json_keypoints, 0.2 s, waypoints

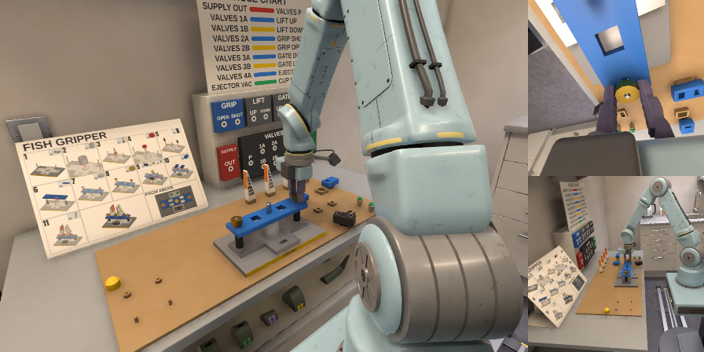R 428 -171 103, 0 1 -100, 99 -14 0, 25. Base. Camera -29 252 410, 76 -53 -37, -59 -80 -6
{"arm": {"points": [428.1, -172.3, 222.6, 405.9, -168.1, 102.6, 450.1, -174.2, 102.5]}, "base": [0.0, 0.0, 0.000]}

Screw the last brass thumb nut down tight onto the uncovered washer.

{"arm": {"points": [432.6, -165.1, 222.6, 417.1, -154.6, 102.7, 445.7, -175.7, 102.4]}, "base": [0.0, -0.1, 0.000]}
